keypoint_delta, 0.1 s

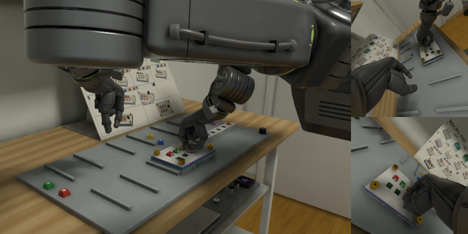R 49 320 756, 0 100 0, -78 0 62, 0, tips 15 33 90, 16 45 92, 5 37 55, -8 34 50, -17 32 46. L -125 220 637, 0 100 0, -32 0 -95, 9, tips 13 -24 105, 13 -55 105, 5 -36 63, -8 -34 56, -18 -33 50. Base. Camera 361, 1 30 95, 100 -3 0

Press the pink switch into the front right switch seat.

R500505500t500505497i501494497m500500501r500500500l500500500 L500500500501500505499500496t500501500i500500500m500500500r500500499l500500500
